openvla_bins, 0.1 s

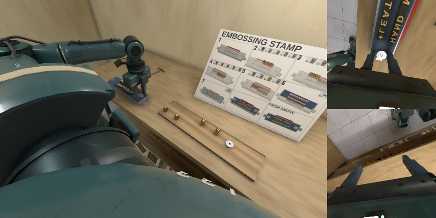R 438 299 -26, 0 68 73, -65 -55 52, 110. L -104 -66 610, 0 69 73, 62 -57 54, 34. Base. Head 49 47. Camera 442, 0 -68 -73

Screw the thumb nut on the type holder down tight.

128 128 128 128 128 128 255 128 128 128 128 102 100 78 128 128 128 128 128
